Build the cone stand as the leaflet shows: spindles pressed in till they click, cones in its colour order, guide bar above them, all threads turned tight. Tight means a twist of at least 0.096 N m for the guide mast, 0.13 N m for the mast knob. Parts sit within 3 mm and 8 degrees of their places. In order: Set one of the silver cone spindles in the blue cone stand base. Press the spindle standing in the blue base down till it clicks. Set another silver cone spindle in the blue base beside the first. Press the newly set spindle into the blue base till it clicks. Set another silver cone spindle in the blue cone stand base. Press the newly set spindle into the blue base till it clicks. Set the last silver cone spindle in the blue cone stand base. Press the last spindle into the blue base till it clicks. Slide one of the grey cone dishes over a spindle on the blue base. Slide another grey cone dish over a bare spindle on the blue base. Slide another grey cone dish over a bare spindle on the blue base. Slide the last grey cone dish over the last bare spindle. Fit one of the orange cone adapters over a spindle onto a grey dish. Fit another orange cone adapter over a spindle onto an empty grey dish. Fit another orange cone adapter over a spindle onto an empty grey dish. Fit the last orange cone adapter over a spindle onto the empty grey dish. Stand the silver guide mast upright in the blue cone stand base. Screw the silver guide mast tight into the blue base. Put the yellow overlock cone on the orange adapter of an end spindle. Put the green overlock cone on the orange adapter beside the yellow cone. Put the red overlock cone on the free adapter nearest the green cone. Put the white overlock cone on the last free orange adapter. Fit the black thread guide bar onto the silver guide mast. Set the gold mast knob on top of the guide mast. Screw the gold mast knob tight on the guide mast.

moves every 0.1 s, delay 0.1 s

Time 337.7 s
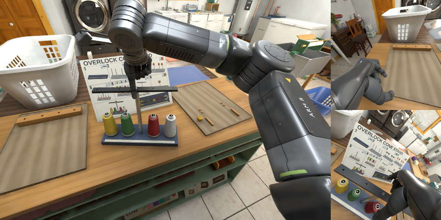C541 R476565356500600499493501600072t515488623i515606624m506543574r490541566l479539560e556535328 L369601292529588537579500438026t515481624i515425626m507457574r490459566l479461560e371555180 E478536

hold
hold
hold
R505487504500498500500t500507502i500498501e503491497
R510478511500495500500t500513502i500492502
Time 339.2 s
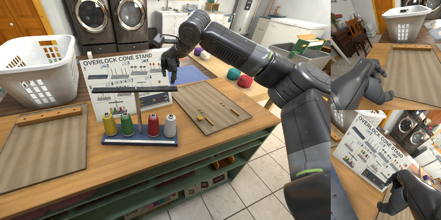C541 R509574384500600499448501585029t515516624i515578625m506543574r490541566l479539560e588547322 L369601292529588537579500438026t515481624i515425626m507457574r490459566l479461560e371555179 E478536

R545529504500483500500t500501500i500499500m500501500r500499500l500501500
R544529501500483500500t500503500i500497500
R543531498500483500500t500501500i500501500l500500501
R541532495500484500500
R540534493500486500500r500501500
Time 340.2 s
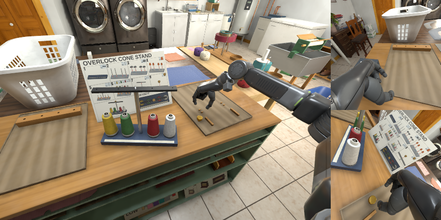C541 R547609382500600499412500548027t515518624i515576625m506543575r490540566l479539560e609562306 L368601292529588537579500438026t515481624i515425626m507457574r490459566l479461560e370555179 E478536

R500515500
hold
hold
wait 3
R499499500
hold
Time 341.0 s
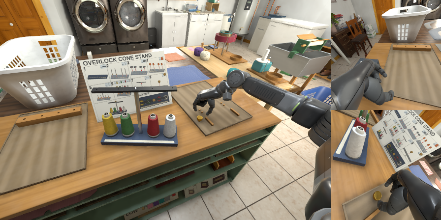C541 R548615382500600499412500548027t515518624i515576625m506543574r490540566l479539560e609563306 L369601292529588537579500438026t515481624i515425626m507457574r490459566l479461560e370555179 E478536

hold
hold
R500508499
R500516499
R500520499
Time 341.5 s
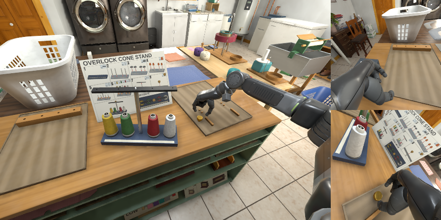C541 R547618382500600499412501548027t515518624i515576625m506543574r490540566l479539560e608564306 L369601292529588537579500438026t515481624i515425626m507457574r490459566l479461560e370555179 E478536

R501518500
R500515500
R500511499
R500505499
hold
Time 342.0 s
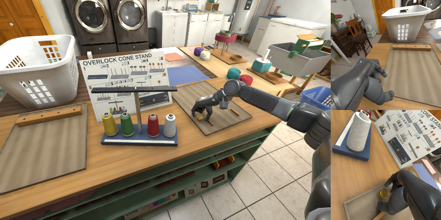C541 R548626381500600499412501548027t515518624i515576625m506543574r490540566l479539560e608566307 L369601292529588537579500438026t515481624i515425626m507457574r490459566l479461560e370555179 E478536

R500499500
hold
Rt500503500i500497500
Rt500505500i500495500
hold
Rt500504500i500495500
Rt500504500i500495500
Ri500495500
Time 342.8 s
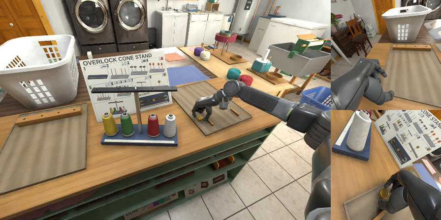C541 R548626382500600499412500548019t516523624i515570625m506543574r490540566l479539560e608566307 L369601292529588537579500438026t515481624i515425626m507457574r490459566l479461560e370555179 E478536

Rt499504500i499495500
Rt500504500i500495500
Rt500501500i500498500l500500499
Rt500505498i501494498m500500499r500500499l500500498
Rt501510497i502490497m500500497r500500497l501500497
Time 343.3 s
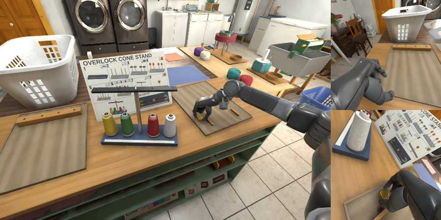C541 R548626382500600499412500548014t515526625i515566626m506543574r490540566l478539559e608566307 L369601292529588537579500438026t515481624i515425626m507457574r490459566l479461560e370555179 E478536

hold
R500497500t501511498i501491498m500500497r500500497l501501497
R498486500501499500500m500500497r500500497
R494473501501498500500t501510498m500500497r500500497l500500498
R485462503501497500500i501490497m500500497r500500497l500500498
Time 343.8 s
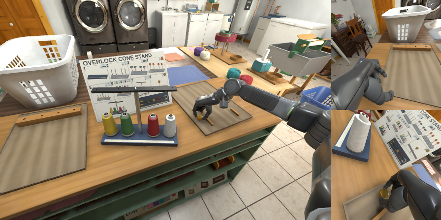C541 R547621382500600500412500547013t515527624i515566626m506543569r490540561l479540555e608565307 L369601292529588537579500438026t515481624i515425626m507457574r490459566l479461560e370555179 E478536

R475458505500497500500e487488514
R468457507500496500500m500500497r500501497l500501498
R464459507500495500500
R461461505500495500500m500500497r500501498l500501498
R461463503500495500500
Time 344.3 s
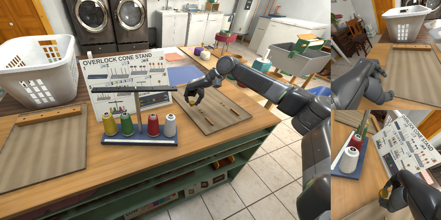C541 R530600385500600500408500540013t516527624i515566625m507543565r490541557l479541552e598560315 L369601292529588537579500438026t515481624i515425626m507457574r490459566l479461560e370555179 E478536

R460463500500495500500m500501498r499501499l500501499
R460464497500494500500
R460465494500494500500e472484514
R460466490500494500500t500509498m500501499r500501499e473483512
R460466486500494500500e474483510
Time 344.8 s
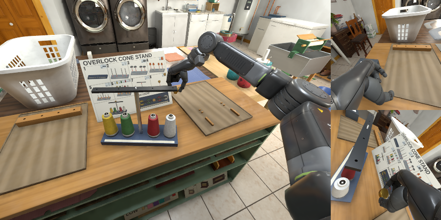C541 R509582383500600500405500530014t516527624i515566625m507545563r490542556l478542551e584553324 L369601292529588537579500438026t515481624i515425626m507457574r490459566l479461560e370555179 E478536

R461467482500494500500e476485508
R463468478500495500500e477485507
R464469474500495501500e480485505
R466470471500495501500
R468472468500495500500
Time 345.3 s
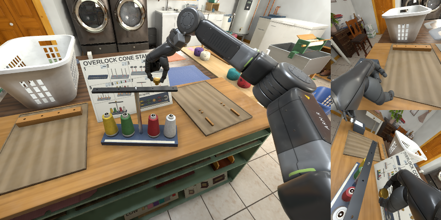C541 R489566372500600500402500521014t515527624i515566625m507545562r490543556l478542551e572545327 L369601292529588537579500438026t515481624i515425626m507457574r490459566l479461560e371555179 E478536

R471475466500496500500
R474479466500496500500
R479488471500497501500
R485494477500498501500
R493498488
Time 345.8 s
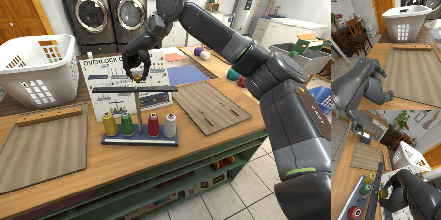C541 R477558357500600500401500515014t515527624i515566625m507545562r490543556l478542551e566540328 L369601292529588537579500438026t515481624i515425626m507457574r490459566l479461560e371555179 E478536

R499498496e501497499
hold
hold
hold
R502501499
R502502499
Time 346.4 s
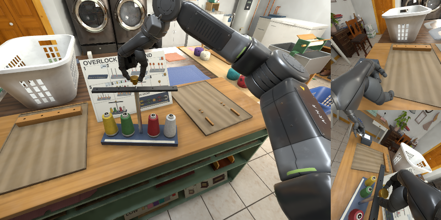C541 R476558355500600500401500514014t515527624i515566625m507545562r490543556l478542551e566540328 L369601292529588537579500438026t515481624i515425626m507457574r490459566l479461560e371555179 E478536

R503503499
R502504499
R502504499
R502504499
R502503500
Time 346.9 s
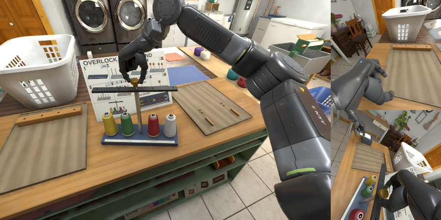C541 R476560355500600500401500514014t515527624i515566625m507545562r490543556l478542551e567541328 L369601292529588537579500438026t515481624i515425626m507457574r490459566l479461560e371555179 E478536

R501503500
R501501499
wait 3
Rt500503499i500497499m500500501r500500501l500500501
Rt500496500i500504500m500500502r500499502
Rt498496500i502504500m500500503r500499502l500499502
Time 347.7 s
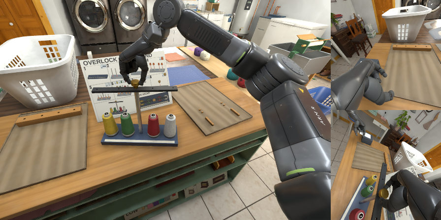C541 R476561355500600500401500514015t515526624i515567625m507545563r490543557l478542552e567541328 L369601292529588537579500438026t515481624i515425626m507457574r490459566l479461560e371555179 E478536

Rt493498500i508502500r500499502l501499502
Rt487502500i513498500m500500502r500500502
Rt484507500i514493500m500499502r500500502l501500502
Rt489508500i509492500
Rt497509500i502492500r500500501
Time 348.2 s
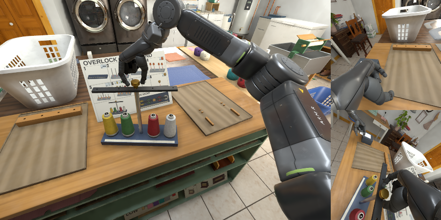C541 R476561355500600500401500514013t499527624i531565625m507544567r490542560l479541554e567542328 L369601292529588537579500438026t515481624i515425626m507457574r490459566l479461560e371555179 E478536

Rt505509500i496492499m500500501r500500501
Rt508509500i494491498l500500501
Rt508506500i496494498
Rt508505500i496495498m500500501
Rt509504499i495496498
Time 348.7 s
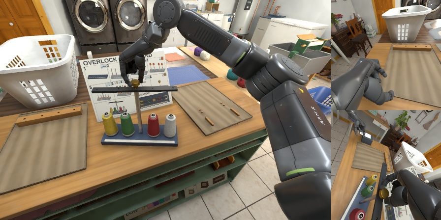C541 R476561355500600500401500514004t499533625i529559625m507544568r490542561l478541556e567542328 L369601292529588537579500438026t515481624i515425626m507457574r490459566l479461560e371555179 E478536

Rt510504499i494496498
Rt511504499i494496498r500500501
Rt511506498i493495497
Rt511507498i493494498
Rt510508498i494493498
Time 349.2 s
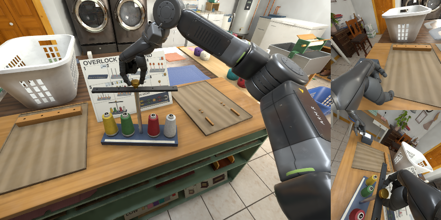C541 R476561355500600500401500514012t508527625i521564625m507544568r490542562l478541556e567542328 L369601292529588537579500438026t515481624i515425626m507457574r490459566l479461560e371555179 E478536

Rt509509498
Rt504499500i498501500
Rt502496500i500504500
Ri500504499
Rt495498499i504503499m500500501
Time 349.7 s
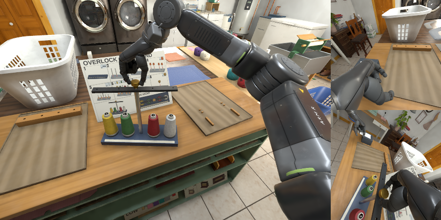C541 R476561355500600500401500514018t515524625i516568625m507544568r490542562l478541556e567542328 L369601292529588537579500438026t515481624i515425626m507457574r490459566l479461560e371555179 E478536

Rt489501500i511499500
Rt485506500i515494501
Rt487508500i513492500
Rt494509499i505492499
Rt502509500i498492499
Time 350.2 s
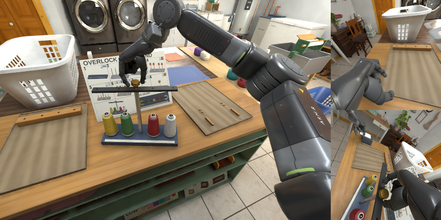C541 R476561355500600500401500514010t498529625i532563625m507544569r490542562l478541556e567542328 L369601292529588537579500438026t515481624i515425626m507457574r490459566l479461560e371555179 E478536

Rt507509499i494491498
Rt508506500
Rt508505500i496495499
Rt508504500i495496499
Rt509504499i495496498
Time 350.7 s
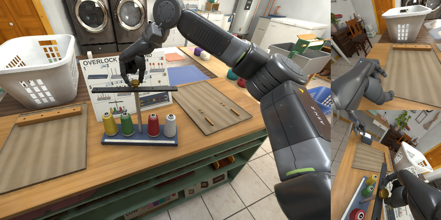C541 R476561355500600500401500514004t501533625i529559625m507544569r490542562l478541556e567541328 L369601292529588537579500438026t515481624i515425626m507457574r490459566l479461560e371555179 E478536

Rt510504499i494496498
Rt511505498i493496497
Rt511506498i493495498
Rt511507498i494494498
Rt509509498i495493498
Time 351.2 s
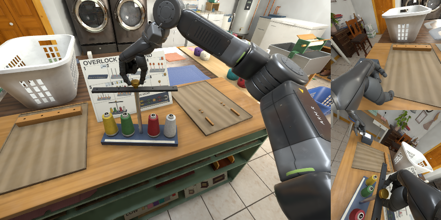C541 R476561355500600500401500514013t509527624i520565625m507544569r490542562l478541556e567542328 L369601292529588537579500438026t515481624i515425626m507457574r490459566l479461560e371555179 E478536

R502499499t505500500i497501500
Rt503498500i499503500
Rt501496500i500505500
Rt498497500i503503500
Rt491500500i508500500
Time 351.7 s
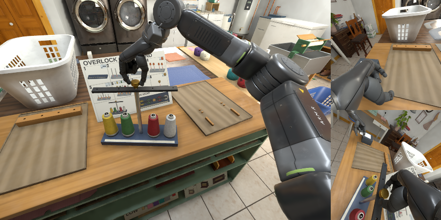C541 R476561355500600500401500514019t515523625i516569625m507544569r490542562l478541556e567542328 L369601292529588537579500438026t515481624i515425626m507457574r490459566l479461560e371555179 E478536

Rt485504500i513496500
Rt485508500i514493500
Rt491508499i508492499
Rt500509499i501492499
Rt506509499i496491498
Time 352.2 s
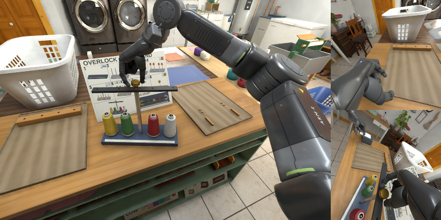C541 R476561355500600500401500514008t497531624i532562625m507544569r490542562l478541556e567542328 L369601292529588537579500438026t515481624i515425626m507457574r490459566l479461560e371555179 E478536

Rt507509499i494491498
Rt508505500i496495499
Rt508504500i495496499
Rt509504500i495496498
Rt510504499i494496498
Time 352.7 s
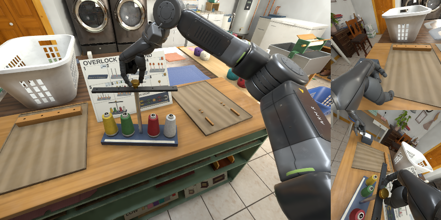C541 R476561355500600500401500514006t501532624i528560625m507544569r490542562l478541556e567542328 L369601292529588537579500438026t515481624i515425626m507457574r490459566l479461560e371555179 E478536

Rt511505499i494496498
Rt511506498i493495498
Rt511507498i493494498
Rt510508498
Rt509509498i497493498
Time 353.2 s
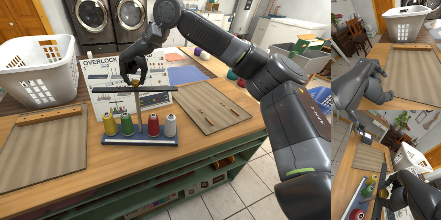C541 R476561355500600500401500514013t510526625i518565626m507544569r490542562l478541556e567542328 L369601292529588537579500438026t515481624i515425626m507457574r490459566l479461560e371555179 E478536

Rt504499500i498502500
Rt502496500i499505500
Rt500496500i501504500
Rt494498499i506502499
Rt487502500i511498500
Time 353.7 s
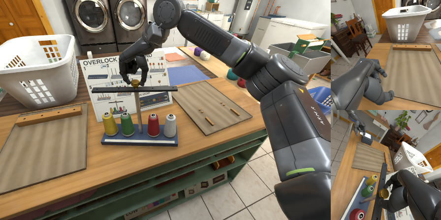C541 R476561355500600500401500514020t515523625i516570626m507544569r490542562l478541556e567542328 L369601292529588537579500438026t515481624i515425626m507457574r490459566l479461560e371555179 E478536

Rt484507500i514494500
Rt488509500i511492500
Rt496509499i504492499
Rt504509499i498491498
Rt507509499i494491498
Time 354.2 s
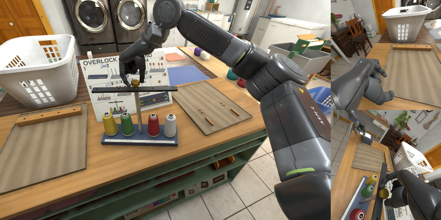C541 R476561355500600500401500514005t498532624i532560625m507544569r490542562l478541556e567542328 L369601292529588537579500438026t515481624i515425626m507457574r490459566l479461560e371555179 E478536

Rt508505500i495494499
Ri496495499
Rt509504500i496496498
Rt510504499i495496498
Rt511504499i493497498
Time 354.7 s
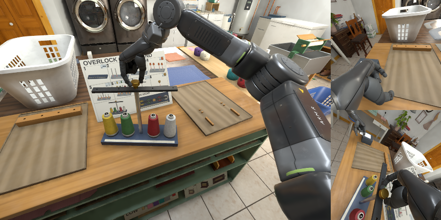C541 R476561355500600500401500514006t501531624i528560625m507544569r490542562l478541556e567542328 L369601292529588537579500438026t515481624i515425626m507457574r490459566l479461560e371555179 E478536

Rt511505499i492496498
Rt511506499i493495498
Rt510508498i494494498
Rt509509498i496493498
Rt504500500i497501500
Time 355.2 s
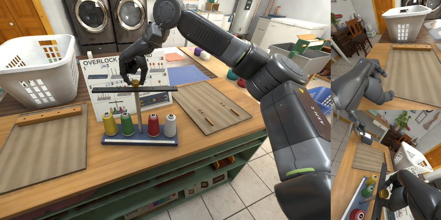C541 R476561355500600500401500514014t512526625i517565625m507544569r490542562l478541556e567542328 L369601292529588537579500438026t515481624i515425626m507457574r490459566l479461560e371555179 E478536

Rt502497500i499504500
Rt501496499i500504499
Rt497497499i504503499
Rt490500500i510500500
Rt485505500i514495501
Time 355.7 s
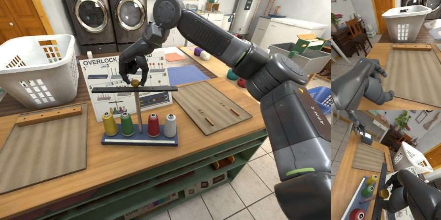C541 R476561355500600500401500514020t512522624i518570625m507544569r490542562l478541556e567542328 L369601292529588537579500438026t515481624i515425626m507457574r490459566l479461560e371555179 E478536

Rt486508500i513492500
Rt493509500i507492500
Rt501509500i499492499
Rt507510499i495491498
Rt507509499i494492498
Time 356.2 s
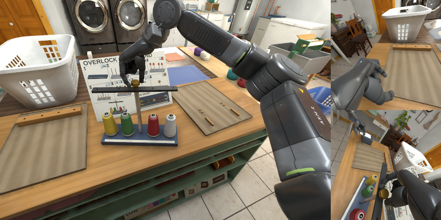C541 R476561355500600500401500514004t499533625i531559625m507544569r490542562l478541556e567542328 L369601292529588537579500438026t515481624i515425626m507457574r490459566l479461560e371555179 E478536

Rt508505500i496495499
R501499499t508504500i495496499
Rt509504499i495496498
Rt510504499i494496498
Rt511505498i494496497
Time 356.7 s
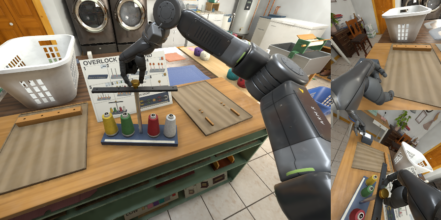C541 R476561355500600500401500514008t502530625i527561625m507544569r490542562l478541556e567542328 L369601292529588537579500438026t515481624i515425626m507457574r490459566l479461560e371555179 E478536

Rt511506498i493495497
Rt511507498i494494498
Rt510508498i495493498
Ri497493498
Rt503498500i498502500
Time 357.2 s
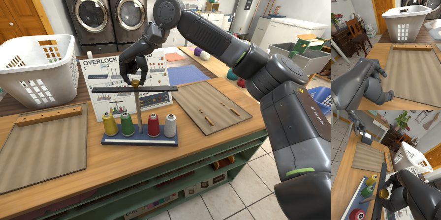C541 R476562355500600500401500514014t513526624i516565625m507544569r490542562l478541556e567542328 L369601292529588537579500438026t515481624i515425626m507457574r490459566l479461560e371555179 E478536

Rt501496500i499505500
Rt499496500i502504500
Rt492499500i507502500
Rt486503500i513497500
Rt485507500i515493500
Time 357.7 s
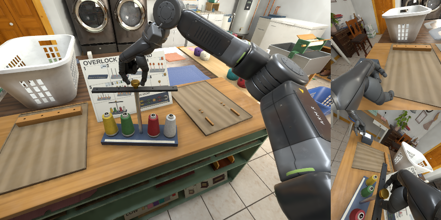C541 R476561355500600500401500514019t510523625i520570625m507544569r490542562l478541556e567542328 L369601292529588537579500438026t515481624i515425626m507457574r490459566l479461560e371555179 E478536

Rt490509500i510492500
Rt498509499i502492499
Rt505510499i496491498
Rt508509499i494491498
Rt508505500i495495499
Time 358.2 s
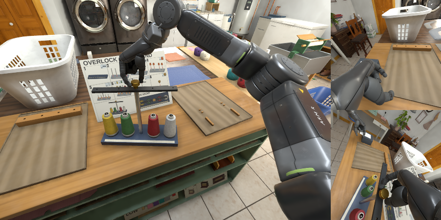C541 R476562355500600500401500514003t499533624i530558624m507544569r490542562l478541556e567542328 L369601292529588537579500438026t515481624i515425626m507457574r490459566l479461560e371555179 E478536

Rt508504500
Rt508504499i495496498
Rt509504499i494496498
Rt511505499i494496498
Rt511506499i493496498
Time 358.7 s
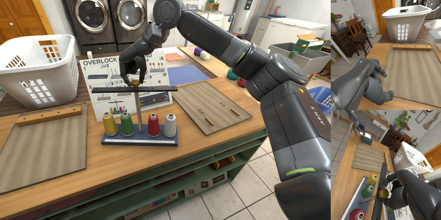C541 R476561355500600500401500514009t503529624i525562625m507544569r490542562l478541556e567542328 L369601292529588537579500438026t515481624i515425626m507457574r490459566l479461560e371555179 E478536

Rt511507498i494495498
Rt510508498i494494498
Rt509509498
Rt504499500i497501500
Rt502497500i499504500
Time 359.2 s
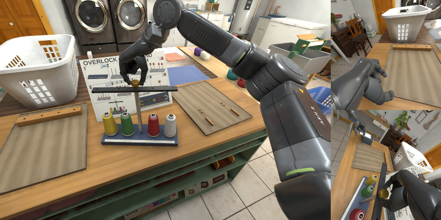C541 R476561355500600500401500514014t514526625i516566625m507544569r490542562l478541556e567542328 L369601292529588537579500438026t515481624i515425626m507457574r490459566l479461560e371555179 E478536

Rt500496500i500504500
Rt496498500i505503500
Rt489501500i511499500
Rt485506500i515494500
Rt486508499i512492499
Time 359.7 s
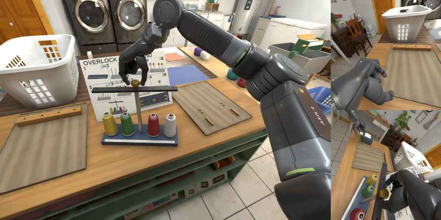C541 R476561355500600500401500514019t509523625i521570625m507544569r490542562l478541556e567542328 L369601292529588537579500438026t515481624i515425626m507457574r490459566l479461560e371555179 E478536

Rt494509499i505492499
Rt502509499i498492499
Rt507509500i494491499
Rt508506500
Rt508505500i496495498
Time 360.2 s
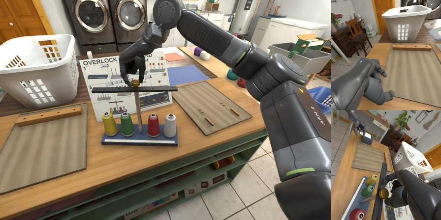C541 R476561355500600500401500514003t499533624i529558625m507544569r490542562l478541556e567542328 L369601292529588537579500438026t515481624i515425626m507457574r490459566l479461560e371555179 E478536

Rt509504500i496496498
Rt510504499i495496498
Rt511504499i494496498
Rt511505499i493496498
Rt511506498i493495497
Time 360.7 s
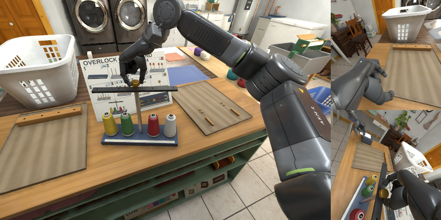C541 R476561355500600500401500514010t505529624i525563625m507544569r490542562l478541556e567542328 L369601292529588537579500438026t515481624i515425626m507457574r490459566l479461560e371555179 E478536

Rt511507498i494494498
Ri495493498
Rt505500500i497501500
Rt503498500i499503500
Rt502496500i500504500
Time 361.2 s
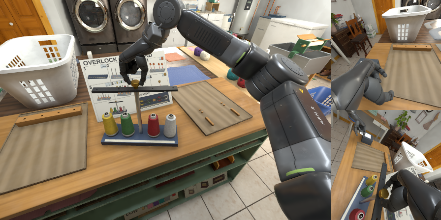C541 R476561355500600500401500514015t514525625i515567625m507544569r490542562l478541556e567542328 L369601292529588537579500438026t515481624i515425626m507457574r490459566l479461560e371555179 E478536

Rt498497500i502503500
Rt491500500i508500500
Rt485504500i513496500
Rt485508500i514493500
Rt491508499i508492499
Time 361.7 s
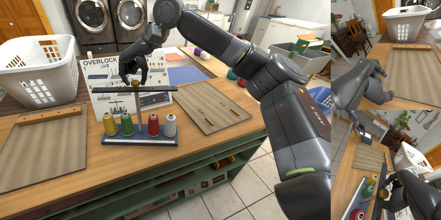C541 R476561355500600500401500514016t503525625i527567626m507544569r490542562l478541556e567542328 L369601292529588537579500438026t515481624i515425626m507457574r490459566l479461560e371555179 E478536

Rt500509499i501492499
Rt506509499i496491498
Rt508509499i495492498
Rt508505500i496495499
Rt508504500i496496499
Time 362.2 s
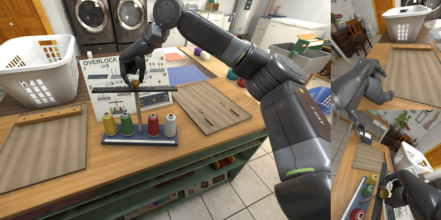C541 R476561355500600500401500514003t500533624i530559625m507544569r490542562l478541556e567542328 L369601292529588537579500438026t515481624i515425626m507457574r490459566l479461560e371555179 E478536

Rt509504500i495496499
Rt510504499i494496498
Rt511505499i493496498
Rt512506498i493496497
Rt511507498i493495498
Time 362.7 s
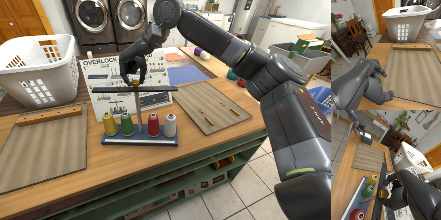C541 R476561355500600500401500514010t504529624i524563625m507544569r490542562l478541556e567542328 L369601292529588537579500438026t515481624i515425626m507457574r490459566l479461560e371555179 E478536

Rt510508498i495493498
Rt508509498i497493498
Rt503499500i498502500
Rt502496500i499504500
Rt500496500i501504500
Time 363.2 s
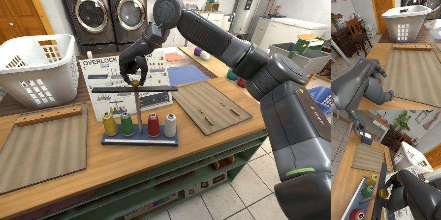C541 R476561355500600500401500514016t514525625i516567625m507544569r490542562l478541556e567542328 L369601292529588537579500438026t515481624i515425626m507457574r490459566l479461560e371555179 E478536

Rt494498500i506502500
Rt488502500i512498500
Rt484507500i514494500
Rt488509500i510492500
Rt496509499i504492499
